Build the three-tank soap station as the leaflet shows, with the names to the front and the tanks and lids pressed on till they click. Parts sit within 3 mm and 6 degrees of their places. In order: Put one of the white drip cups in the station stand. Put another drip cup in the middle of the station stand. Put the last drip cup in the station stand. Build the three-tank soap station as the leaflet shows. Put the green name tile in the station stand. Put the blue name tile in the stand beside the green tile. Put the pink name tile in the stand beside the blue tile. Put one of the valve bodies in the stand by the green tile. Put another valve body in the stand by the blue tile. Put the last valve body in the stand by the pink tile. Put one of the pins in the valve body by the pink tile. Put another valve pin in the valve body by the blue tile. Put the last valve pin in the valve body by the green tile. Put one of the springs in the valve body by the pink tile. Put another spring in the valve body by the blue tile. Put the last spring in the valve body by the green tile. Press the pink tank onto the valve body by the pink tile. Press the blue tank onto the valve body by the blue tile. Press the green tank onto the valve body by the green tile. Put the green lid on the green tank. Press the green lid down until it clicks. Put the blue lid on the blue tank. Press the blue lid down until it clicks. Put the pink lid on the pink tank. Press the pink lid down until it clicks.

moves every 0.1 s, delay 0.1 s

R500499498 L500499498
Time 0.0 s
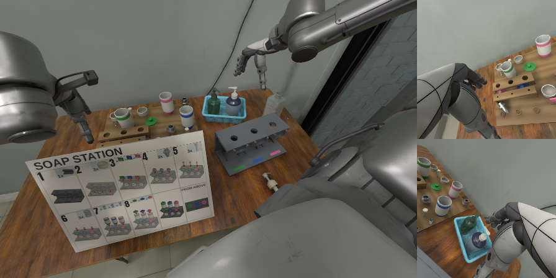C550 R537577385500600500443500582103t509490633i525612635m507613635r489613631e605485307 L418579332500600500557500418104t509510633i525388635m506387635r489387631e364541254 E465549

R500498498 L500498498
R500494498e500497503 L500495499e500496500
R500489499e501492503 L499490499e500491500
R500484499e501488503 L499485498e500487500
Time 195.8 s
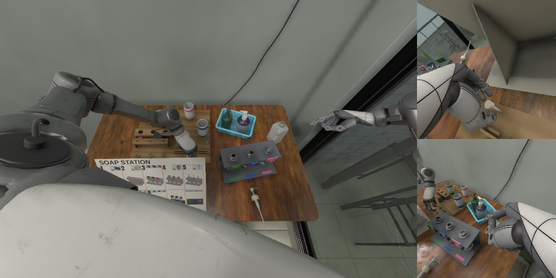C558 R614636338452582469458510590000t527585603i530614634m505543570r489540563e633598246 L474693345500600500428500570030t515473634i526426636m507426635r489456571e404584338 E522558

Lt502491500i500506500m500510500
Lt501494500i500504500m500505500
Li500504500m500505500
Lt500497500i500505500
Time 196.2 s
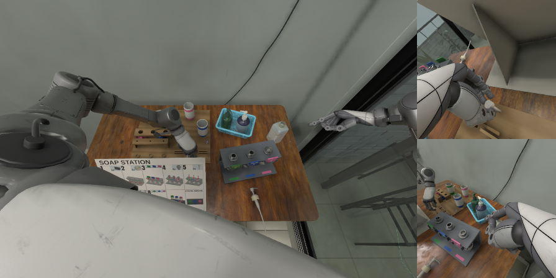C558 R614636338452582469458510590000t527585603i530614634m505543570r489540563e633598246 L474693345500600500428500569015t516465634i526433635m507435635r489456571e404584338 E522558

Lt500494498i499503499m500504498
Lt502480493i498508497m499509495r500500497
Lt502477491i498509496m499511494
Lt501481493m500509496r500500497
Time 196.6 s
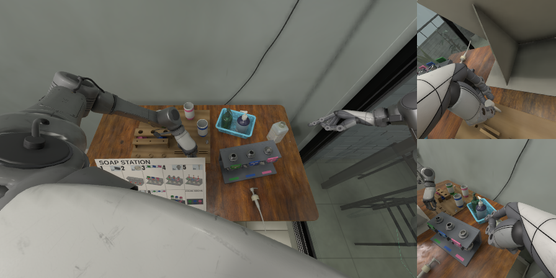C558 R614636338452582469458510590000t527585603i530614634m505543570r489540563e633598246 L474693345500600500428500570009t517462633i525436635m507437635r489456571e404584338 E522558

L500493499t501483494i498510497r500500497
L500483499t501483494r500500497
L503471499t501484494r500500497
L510461498500498500500t500485495i498509497m499508497r500499497
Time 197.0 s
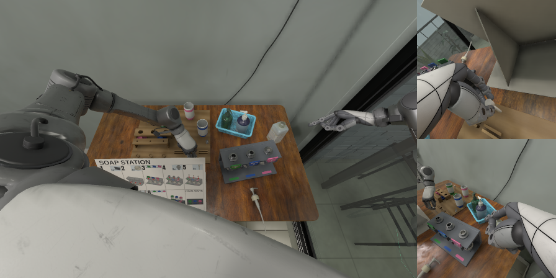C558 R614636338452582469458510590000t527585603i530614634m505543570r489540563e633598246 L475690345500600500428500569007t517461633i526436635m507438634r489456566e403581339 E522558

L521458498499497500500t500485495r500499497
L531462497499497500500t500484494r500499497
L540469496500497500500t500483493i498510496m500508496r500499497
L546475496500498500500t500483494e531489519
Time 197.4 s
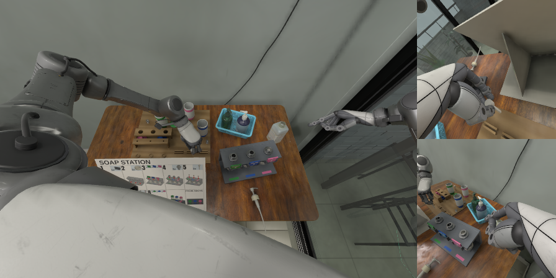C558 R614636338452582469458510590000t527585603i530614634m505543570r489540563e634598246 L483674345500600500426500567007t517461633i525436635m506438635r489455563e403571343 E522558

L549479495499498500500t500484494i498509496r500499499
L550481495499497500500t500484495m500507497r500499499
L549482495t500484494
L548481495500498499500t500483494i499510497
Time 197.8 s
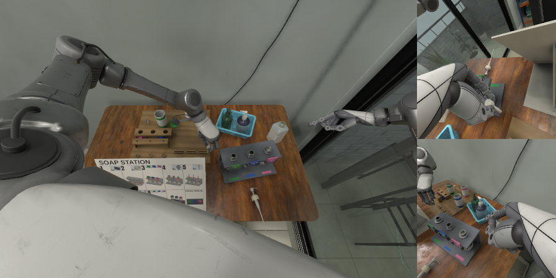C558 R614636338452582469458510590000t527585603i530614634m505543570r489540563e633598246 L503664343500600499423500564007t517461633i525436635m506438634r489454560e416566350 E522558

L549481495500497499500t500483494
L549482495501497499500t499483494
L548483496501498500500t499484494i498509497
L548483495500498500500t499485495i498508497
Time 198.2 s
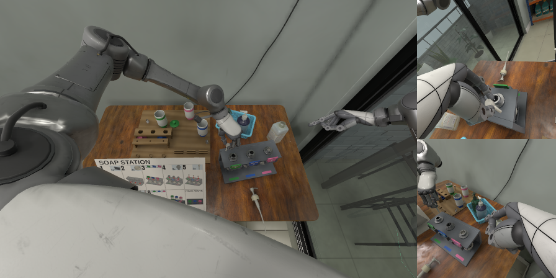C558 R614636338452582469458510590000t527585603i530614634m505543570r489540563e633598246 L524657341500600500421500561007t517461633i526437635m507438635r489454560e433563356 E522558

L547486495500497499500t499486495
L545493496500497499500t499486495m500506497
L536502497501497499500t499487495i498507497
L522511497t499487495
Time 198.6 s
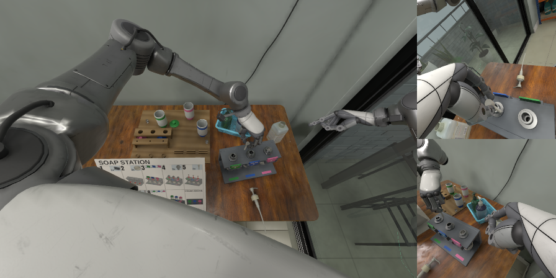C558 R613636338452582469458510590000t527585603i530614634m505543570r489540563e633598246 L544652340499600499419500558007t517461633i526437635m507438635r489454560e450561357 E522558

L510513498500498499500t498487495
Lt499483494i498509497m499507497
Lt499480493i498510497m499509496
Lt499479492i498511496
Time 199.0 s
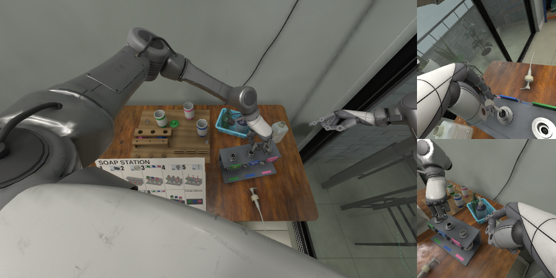C558 R613636338452582469458510590000t527585603i530614634m505543570r489540563e633598246 L551656339500600499417500556007t517461633i526437635m507438634r489454560e457565356 E522558

L499499499501500500500t499480492i498512495m500510495
Lt498487496i498509497m500507498
Lt498489497i498507498m500506498
L497500500499500499500t497489497m500505498
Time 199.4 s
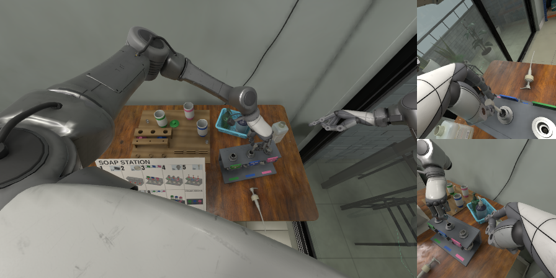C558 R613636338452582469458510590000t527585603i530614634m505543570r489540563e633598246 L551656339500600500417500556007t517461633i526437635m506438635r489454560e457565356 E522558

L496500501498500497500t497490497i498506498m500504498
L495503502497500496500t497491497i499505498m500503498
L496507502498500497500t497493498m500503499
L497510501499500498500t497494498i499504499m500502499
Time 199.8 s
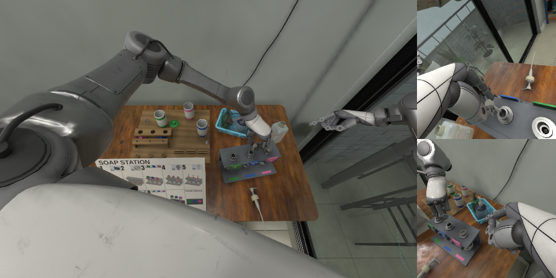C558 R613636338452582469458510590000t527585603i530614634m505543570r489540563e633598246 L550657340503600497417504556008t517462634i526437635m506438635r489454560e454568356 E522558

L498512499t497494498
L499513499t497493498
L499514498t496494498
L499513499t496494498
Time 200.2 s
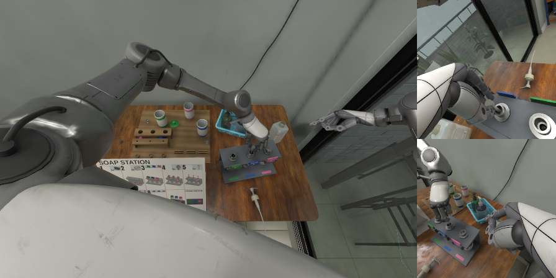C558 R613636338452582469458510590000t527585603i530614634m505543570r489540563e633598246 L550662340505600496417506556009t516462634i526436635m506438635r489454560e453574354 E522558

L498513499t496494497
L499511499t496494497
L499509499t496493497
L499506499t496489497i499506498m500504499
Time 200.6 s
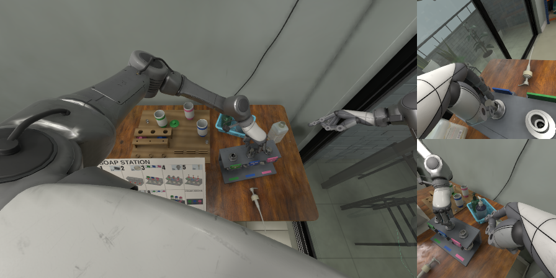C558 R613636338452582469458510590000t527585603i530614634m505543570r489540563e633598246 L550668340505600496417506556009t516462633i526436635m506438635r489454560e454578352 E522558

Lt497486496i499508497m500506498
Lt497485496
Lt497486495
Lt496488496i498506498m500505498
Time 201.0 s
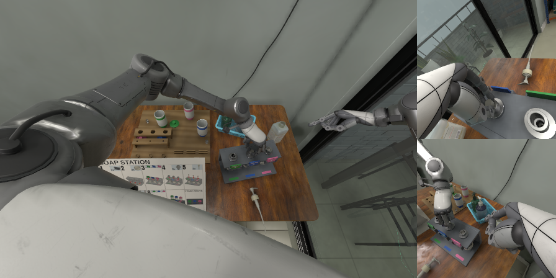C558 R613636338452582469458510590000t527585603i530614634m505543570r489540563e633598246 L550670340505600496417506556007t517462634i526437635m506439635r489454560e454580352 E522558

Lt496490497m500504498
Lt496492497i499505498m500503498
L498499500t495492497i499505498
Lt495493498m500503499
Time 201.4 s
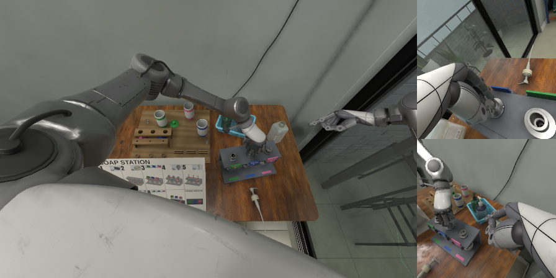C558 R613636338452582469458510590000t527585603i530614634m505543570r489540563e633598246 L550670340505600496417506556008t517462634i526437635m506438635r489454560e454580352 E522558

L498499499t495492497
Lt496489496i499506498m500504498
Lt496489496m500504498
Lt497492498i499504499m500503499
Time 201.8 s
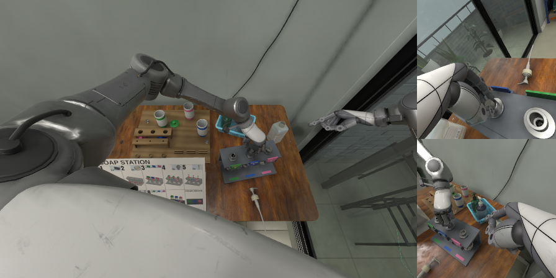C558 R613636338452582469458510590000t527585603i530614634m505543570r489540563e633598246 L550670340505600496417506556008t517462633i526437635m506438635r489454560e454580352 E522558

Lt499498500i499501500m500501500
Lt500501500i499500500m500499500
Lt500501500i500499500
Lt500501500m500499500
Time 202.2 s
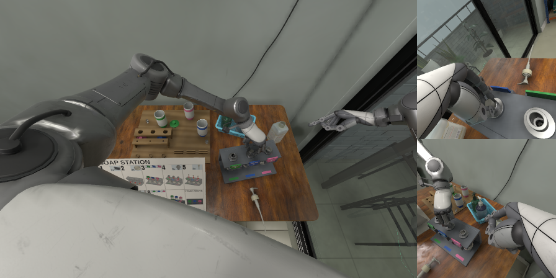C558 R613636338452582469458510590000t527585603i530614634m505543570r489540563e633598246 L550670340505600496417506556010t516463634i526436635m506438635r489454560e454580352 E522558

Lt500501500i500499500m500499500
Lt499503500i500497500m500497500
Lt499507500i500492500m500490500r500501503
Lt499507500i500491500m500488500r500501506
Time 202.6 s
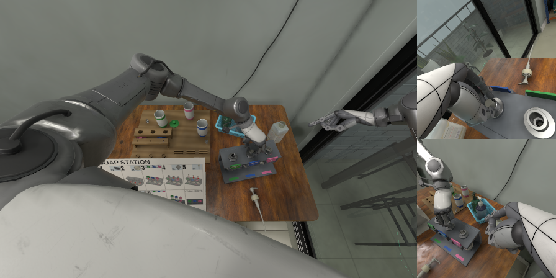C558 R613636338452582469458510590000t527585603i530614634m505543570r489540563e633598246 L550670340505600496417506556013t516464634i526434635m506436635r489454560e454580352 E522558

L499498499i500495500m500492500r500501506
Lt499503500m500498500r500501506
Lr500501505
Lr500501505
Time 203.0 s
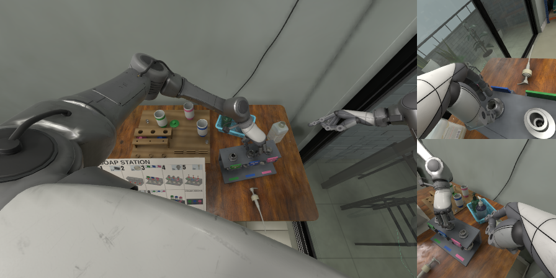C558 R613636338452582469458510590000t527585603i530614634m505543570r489540563e633598246 L550670340505600496417506556029t515471634i526426635m506425635r489455566e454579352 E522558

Lr500501503
L498497500
L497490500500498500500
L493484503500495500500
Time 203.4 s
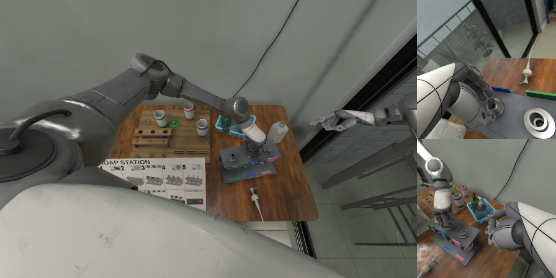C558 R613636338452582469458510590000t527585603i530614634m505543570r489540563e633598246 L550669340505600496417506556029t515472634i526427635m506426635r489456571e454579352 E522558

L479487511500491500500
L465494521500488501500
L456499526499487501500
L454502528499489500500
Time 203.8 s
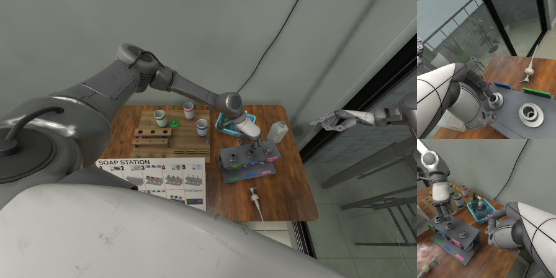C558 R613636338452582469458510590000t527585603i530614634m505543570r489540563e633598246 L542665345504600497411505546029t515472634i526427635m506426635r489457571e444573354 E522558

L453503528500489500500
L454504528500487501500
L455504528500486501500
L455504527500487501500
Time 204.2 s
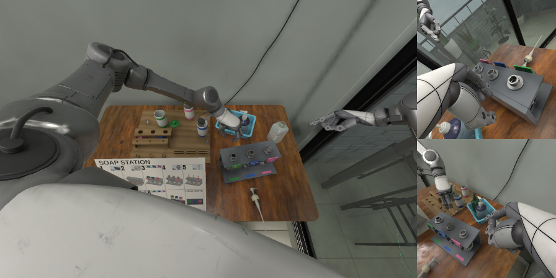C558 R614636338452582469458510590000t527585603i530614634m505543570r489540563e633598246 L523666357504600497404505529029t515472634i526427635m506426635r489457571e427572352 E522558

L454503528501487501500
L455503528501487501500
L455504527500487501500
L455503527500486500500
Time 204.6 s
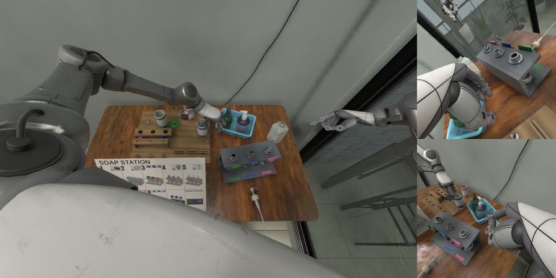C558 R614636338452582469458510590000t527585603i530614634m505543570r489540563e633598246 L504668370503600498401504510029t515472634i526427635m506426635r489457571e412571347 E522558

L455504528500486500500
L455504528501487501500
L455503528501487501500
L455503527500486501500
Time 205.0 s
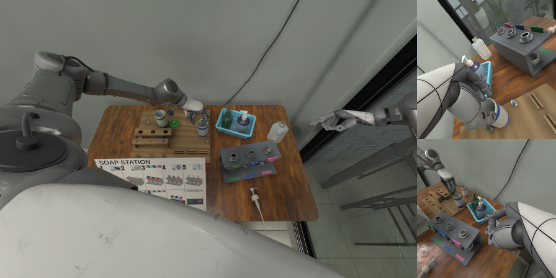C558 R614635338452582469458510590000t527585603i530614634m505543570r489540563e634598246 L485670382503600498401503490029t515472634i526427635m506426635r489457571e401572341 E522558

L455503527500486501500
L455503528501487501500
L455504528501487501500
L456504527501486501500
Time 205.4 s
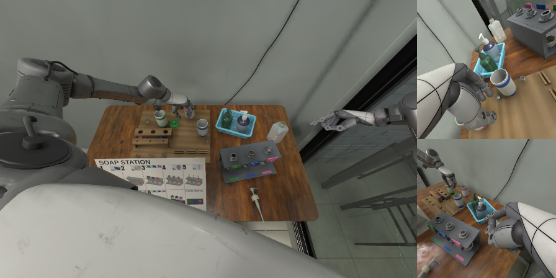C558 R614635338452582469458510590000t527585603i530614634m505543570r489540563e634598246 L466671395503600499405502470029t515472634i526427635m506426635r489457571e394573337 E522558

L456503527501486501500
L456503527501487501500
L457503527501488501500
L458504526500489501500
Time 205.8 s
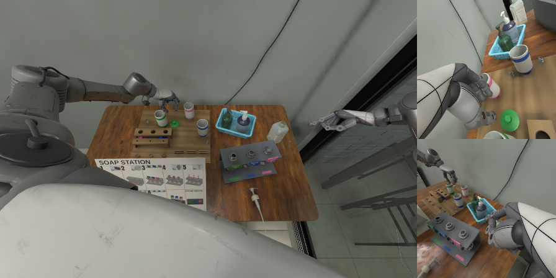C558 R614635338452582469458510590000t527585603i530614634m505543570r489540563e634598246 L447673407502600499412501452029t515472634i526427635m506426635r489457571e391575333 E522558

L460506525500489501500
L464507522501489502500
L476507514501490502500
L488506507501491501500
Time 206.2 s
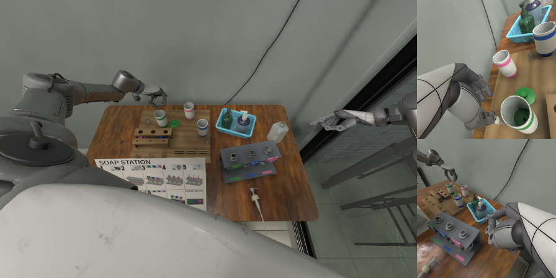C558 R614635338452582469458510590000t527585603i530614634m505543570r489540563e634598246 L430676418501600499421500438029t515472634i526427635m506426635r489457571e394580333 E522558

L497504502
hold
hold
hold
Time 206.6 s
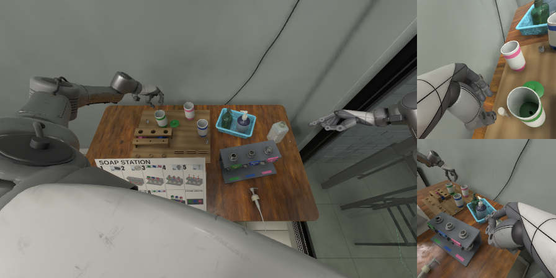C558 R614635338452582469458510590000t527585603i530614634m505543570r489540563e634598246 L426678420501600500426500432029t515472634i526427635m506426635r489457571e395583333 E522558

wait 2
L501498498
R501499498 L502498498
hold
R501500499
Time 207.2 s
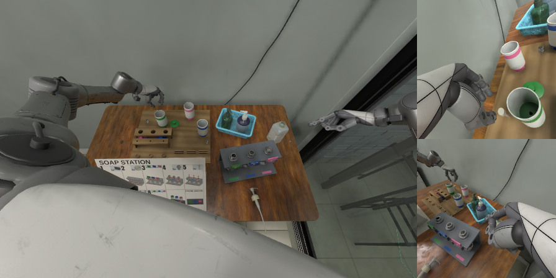C558 R614635338452582469458510590000t527585603i530614634m505543570r489540563e634598246 L427678420500600500426500432029t515472634i526427635m506426635r489457571e395582333 E522558

hold
hold
L501511498500499500500
L501523497
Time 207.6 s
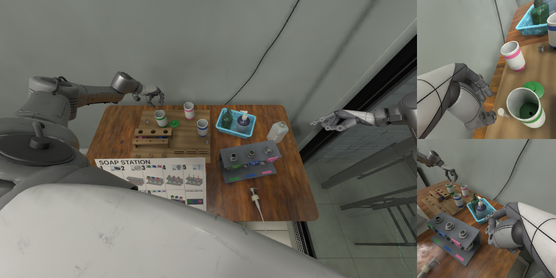C558 R614636338452582469458510590000t527585603i530614634m505543570r489540563e634598246 L427678420500600500426500432029t515472634i526427635m506426635r489457571e395582333 E522558

L501528497
L501526498
L501521499
L500514498
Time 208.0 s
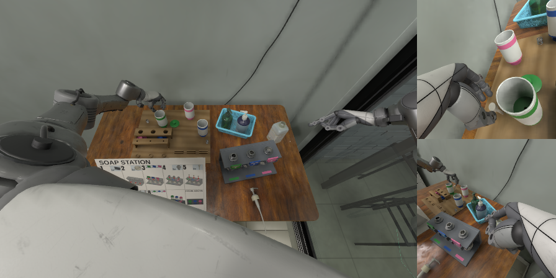C558 R614636338452582469458510590000t527585603i530614634m505543570r489540563e634598246 L427690420501600499427500432029t515472634i526427635m506426635r489457571e403593332 E522558

L500506498
hold
hold
R500499498
Lt500499500i500502500m500501500
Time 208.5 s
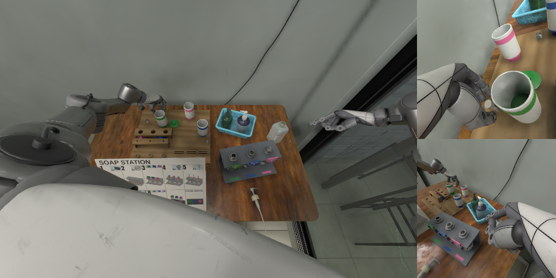C558 R614636338452582469458510590000t527585603i530614634m505543570r489540563e634598246 L427693420500600500427500432029t515472634i526427635m506426635r489457571e408597332 E522558

Lt501496500i500505500m500505500
Lt501493500i500508500m500508500
Lt501491500i500505500m500510500
Lt500497500i500505500m500505500
Lt500497500i500504500m500503500
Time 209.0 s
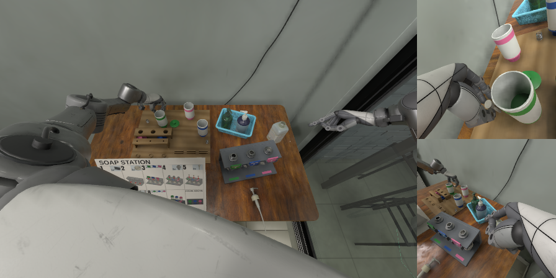C558 R614636338452582469458510590000t527585603i530614634m505543570r489540563e634598246 L427693420500600500427500432016t516466634i526433635m506434635r489457571e407597332 E522558

Lt500501500i499500500
Lt501486496i498506498m500507497r500500499
Lt502476491i498511496m500512495r500500497
Lt502481494i499510497m500509496
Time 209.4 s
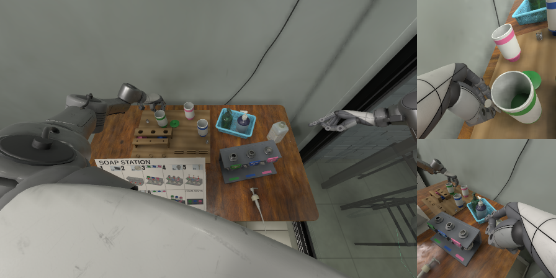C558 R614636338452582469458510590000t527585603i530614634m505543570r489540563e634598246 L427693420500600500427500432011t516464634i525435635m506437635r489457571e407597332 E522558

L500496498t501482493i498511496r500500497
L500486498500501500500t501484494i498510496r500500497
L500473498500503500500t501485495i498509497r500500497
L500459498500506500500t501486495m499507497r500500497
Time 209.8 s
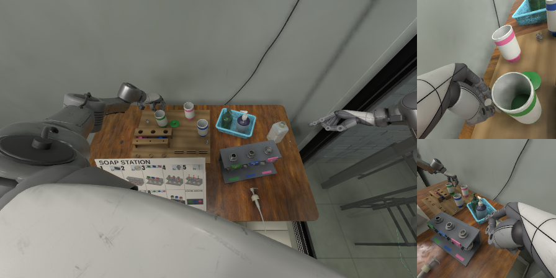C558 R614636338452582469458510590000t527585603i530614634m505543570r489540563e634598246 L427691420500600500426500432007t517461633i526436635m507439635r489456567e405595332 E522558

L501449497500510500500t501484494m499507496r500499497
L505444494500512500500t501482494i498511496m499509496r500499497
L510445490500513500500t501483494r500499497
L521452482499515499500t501484494i498510496m500508497
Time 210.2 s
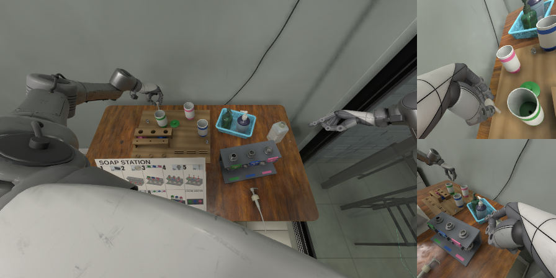C558 R614636338452582469458510590000t527585603i530614634m505543570r489540563e634598246 L428672419499600501419500442007t517461633i526436635m506439634r489456563e393578334 E522558

L531462474499516499500t501485495m500507497r500499498
L538477468499515499500t500485495i498509497
L542488465499514500500t500486495m500506497r500498499
L544494463499513500500t500486495
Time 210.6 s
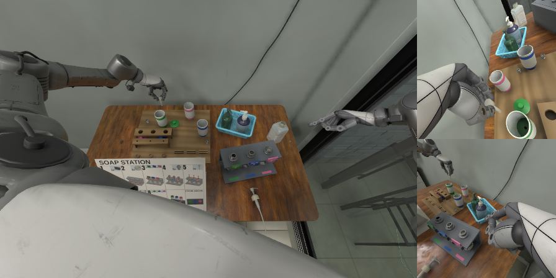C558 R614636338452582469458510590000t527585603i530614634m505543570r489540563e634598246 L439657410500600501408500460007t517461633i526436635m506440634r489455561e387564333 E522558

L544496463499512499500t500487496m500506498
L545497463499512499500t500487496i498508497m500505498
L544498463499512499500t500487496
L545497463499512499500t500488496
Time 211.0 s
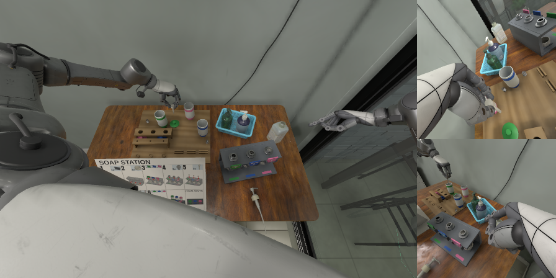C558 R614636338452582469458510590000t527585603i530614634m505543570r489540563e634598246 L457656395499600501403500477008t517462634i526436635m506439635r489453560e387560334 E522558

L544497463499512500500t500488497
L544497463499512500500t500489497i499507498
L544497464500512500500t500489497m500504498
L544498464500512499500t499489496
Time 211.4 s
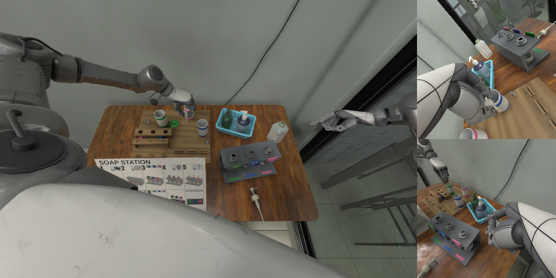C558 R614636338452582469458510590000t527585603i530614634m505543570r489540563e634598246 L476655380499600500400500495008t516462634i525436635m506440635r489453560e392558339 E522558

L544497464499511499500t499491497i499506498
L544497463499511500500t499492497m500503499
L544497463500512500500t499492498
R500499499 L544498463500512500500t499491497
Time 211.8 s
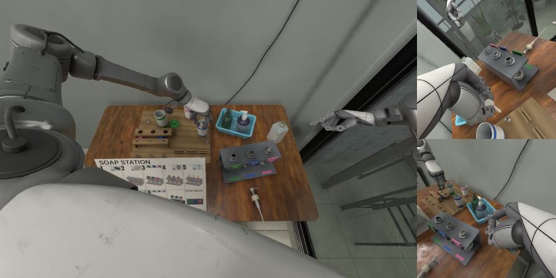C558 R614636338452582469458510590000t527585603i530614634m505543570r489540563e634598246 L495654365500600500401500511008t516462634i526436635m506439635r489453560e402558346 E522558

L543498463499512500500t499490497
L543497464499511500500t499490497
L542498465500510500500t499491497
L540499466500509500500t499491497
